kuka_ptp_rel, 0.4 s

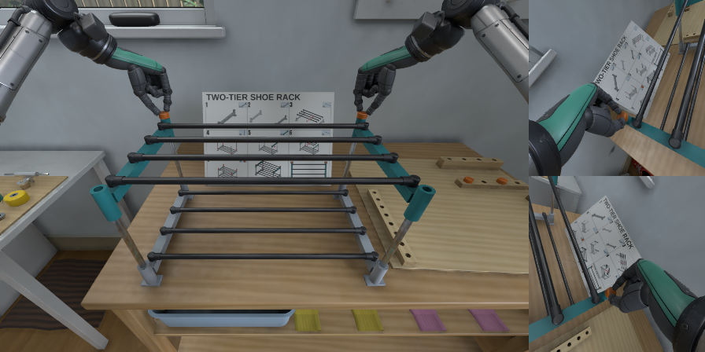R joints 96 33 -48 55 79 -84 -23, 683 -238 288, 3 3 -100, 76 64 5, 2, tips 15 34 124, 16 58 126, 6 43 74, -10 40 66, -22 39 60. L joints 92 32 -38 55 74 -87 -25, 682 246 288, 4 -8 -100, -76 64 -8, 2, tips 16 -34 124, 16 -58 126, 6 -44 74, -10 -40 66, -21 -39 59. Torso joints 207. Base. Head 0 27. Camera 167 0 470, 80 0 -60, 0 -100 0

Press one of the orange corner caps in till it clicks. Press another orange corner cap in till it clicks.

R: PTP_REL {A1 -1.79, A2 -0.58, A3 -0.06, A4 -1.29, A5 -0.39, A6 1.79, A7 -1.38}
R: GRIP(0.0)
R: SET_thumb({thumb_x 1.2, thumb_y 9.4, thumb_z -3.4})
R: SET_index({index_x 1.8, index_y -9.3, index_z -3.4})
R: SET_middle({middle_x -0.2, middle_y 0.3, middle_z -4.2})
R: SET_ring({ring_x 0.1, ring_y -0.3, ring_z -4.3})
R: SET_little({little_x 0.3, little_y 0.2, little_z -3.4})
L: PTP_REL {A1 -1.64, A2 -0.64, A3 -0.11, A4 -1.63, A5 -0.36, A6 1.92, A7 -1.69}
L: GRIP(0.0)
L: SET_thumb({thumb_x 0.1, thumb_y -6.6, thumb_z -1.4})
L: SET_index({index_x 0.4, index_y 5.7, index_z -1.5})
L: SET_middle({middle_x 0.1, middle_y 0.2, middle_z -2.9})
L: SET_ring({ring_x 0.1, ring_y -0.4, ring_z -2.7})
L: SET_little({little_x 0.0, little_y -1.0, little_z -2.6})
